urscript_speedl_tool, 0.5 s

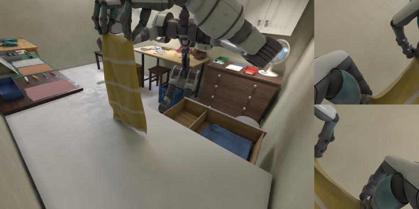R -234 85 709, -18 91 -37, -40 -41 -82, 0, tips 20 45 154, 30 63 155, 5 60 154. L -101 77 591, -39 90 -18, 82 43 37, 0, tips 17 -44 155, 26 -62 154, 6 -61 155. Base. Camera 736, 3 55 83, 100 -5 0

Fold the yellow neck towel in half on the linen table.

speedl(in_tool([-0.002, -0.001, 0.000, 0.00, 0.00, 0.00]), a=5) # right
rq_move(255) # right
set_thumb([0.000, 0.000, 0.000]) # right
set_index([0.000, 0.000, 0.000]) # right
set_middle([0.000, 0.000, 0.000]) # right
speedl(in_tool([0.002, -0.002, -0.001, 0.00, 0.00, 0.00]), a=5) # left
rq_move(255) # left
set_thumb([0.000, 0.000, 0.000]) # left
set_index([0.000, 0.000, 0.000]) # left
set_middle([0.000, 0.000, 0.000]) # left
set_base([0.000, 0.000, 0.000])
